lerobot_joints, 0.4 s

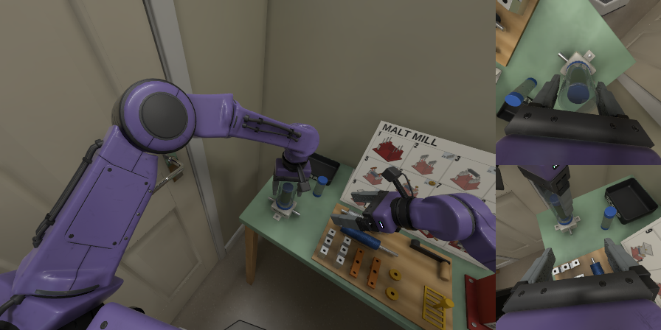R joints 71 74 107 126 77 55 -24, 486 -151 155, 37 60 -71, 85 -53 0, 94. L joints 125 -3 38 78 -16 -68 78, 537 13 104, 0 1 -100, -22 97 1, 67. Torso joints 726. Base. Camera 127 23 624, 67 20 -72, 28 -96 0
{"right_j1.pos": 70.9, "right_j2.pos": 74.0, "right_j3.pos": 106.9, "right_j4.pos": 125.8, "right_j5.pos": 77.1, "right_j6.pos": 55.1, "right_j7.pos": -24.4, "right_grip.pos": 100, "left_j1.pos": 125.2, "left_j2.pos": -2.7, "left_j3.pos": 38.0, "left_j4.pos": 78.3, "left_j5.pos": -16.1, "left_j6.pos": -68.4, "left_j7.pos": 77.9, "left_grip.pos": 72, "t1.pos": 726.2, "forward.pos": 0.0, "left.pos": 0.0, "turn_left.pos": 0.0}

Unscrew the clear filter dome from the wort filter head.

{"right_j1.pos": 70.8, "right_j2.pos": 74.0, "right_j3.pos": 106.8, "right_j4.pos": 125.8, "right_j5.pos": 77.0, "right_j6.pos": 54.9, "right_j7.pos": -24.4, "right_grip.pos": 100, "left_j1.pos": 117.7, "left_j2.pos": 4.8, "left_j3.pos": 49.8, "left_j4.pos": 78.1, "left_j5.pos": -29.6, "left_j6.pos": -76.2, "left_j7.pos": 32.1, "left_grip.pos": 72, "t1.pos": 727.5, "forward.pos": -0.1, "left.pos": 0.0, "turn_left.pos": 0.0}
